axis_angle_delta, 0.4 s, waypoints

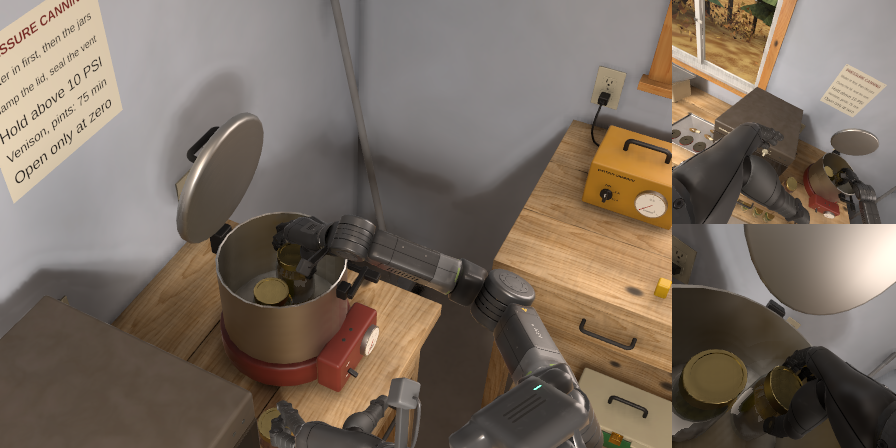R 641 -427 198, 24 -7 -97, 93 -27 26, 74, tips 15 4 125, 21 93 125, 4 93 125, -12 88 122, -27 89 109. L 258 95 640, 38 -76 -53, -85 -51 11, 96, tips 15 12 123, 21 -106 124, 4 -106 125, -13 -107 122, -28 -104 102. Camera -27 589 1518, 35 -62 -71, -88 -48 -1

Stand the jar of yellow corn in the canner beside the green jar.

right position: 0.0 0.0 -1.3; gripper: 5.9; thumb: 0.2 3.9 -0.6; index: -0.1 -2.1 0.0; middle: 0.0 -1.1 -0.1; ring: 0.0 0.0 0.0; little: 0.0 0.0 0.0
left position: -0.1 0.0 0.0; rotation: 0.41 -0.90 -0.12 0.1
